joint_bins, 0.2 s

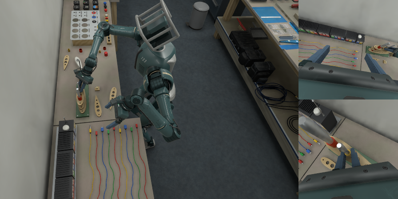R joints 90 20 -100 93 -114 47 38, 545 51 148, 44 44 -79, 71 -70 0, 17. L joints 150 99 -101 122 -89 97 23, 361 439 407, 67 0 -74, 0 -100 0, 110. Torso joints 396. Base. Camera 346 1002 1357, -18 -55 -81, -98 16 11

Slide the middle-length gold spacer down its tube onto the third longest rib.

128 128 128 128 128 128 128 21 127 129 127 130 129 127 127 255 128 128 128 128
